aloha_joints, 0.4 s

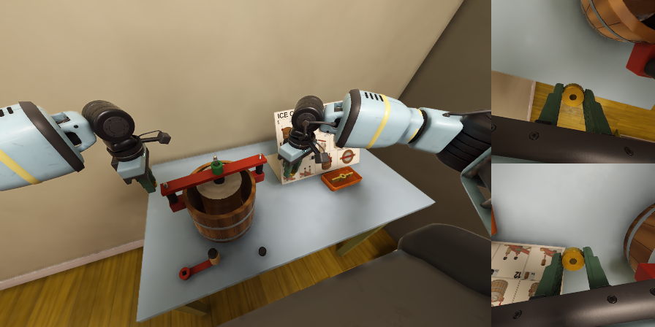R joints 117 53 -92 105 -92 87 -148, 506 -280 144, 1 -1 -100, -34 94 -1, 29. L joints 123 29 -96 86 94 -86 150, 569 152 165, 0 0 -100, -100 -6 0, 29. Torso joints 384. Base. Head -18 45. Camera 200 -24 549, 67 -21 -71, -30 -95 0
[2.142, 0.513, -1.681, 1.496, 1.633, -1.500, 2.613, 0.26, 2.050, 0.931, -1.612, 1.832, -1.606, 1.519, -2.591, 0.27, 0.384, 0.000, 0.000, 0.000, -0.306, 0.785]

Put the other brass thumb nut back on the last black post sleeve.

[2.299, 0.492, -1.592, 1.602, 1.773, -1.656, 2.646, 0.21, 2.213, 0.800, -1.547, 1.760, -1.455, 1.685, -2.731, 0.22, 0.383, 0.000, 0.000, 0.000, -0.305, 0.785]
